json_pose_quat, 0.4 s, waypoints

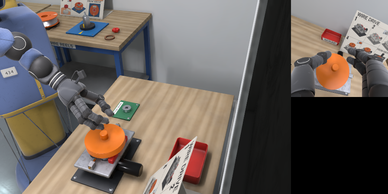R 807 108 218, 70 41 -58, 63 -74 25, 47, tips 0 -36 177, 15 34 178, -15 34 178. Base. Camera 1440 -158 809, -65 45 -61, 61 79 -6
{"arm": {"position": [0.807, 0.108, 0.218], "rotation": [0.048, -0.813, -0.360, -0.454], "gripper": 0.047, "thumb": [0.000, -0.036, 0.177], "index": [0.015, 0.034, 0.178], "middle": [-0.015, 0.034, 0.178]}, "base": [0.000, 0.000, 0.000]}

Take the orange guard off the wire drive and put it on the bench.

{"arm": {"position": [0.798, 0.097, 0.150], "rotation": [0.049, -0.810, -0.364, -0.456], "gripper": 0.048}}
